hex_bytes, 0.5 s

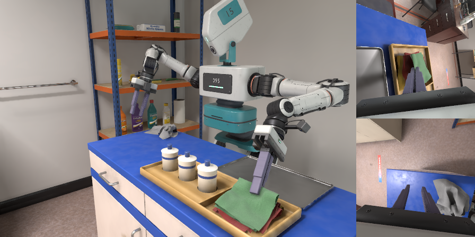R -214 283 1286, -28 94 -19, 79 34 51, 40. L 201 350 616, -40 71 -57, -57 -68 -46, 3. Base. Camera 404, 0 24 97, 100 1 0

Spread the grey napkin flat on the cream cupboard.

800800800800800800AFB8047EC73C800800800DC4800800800
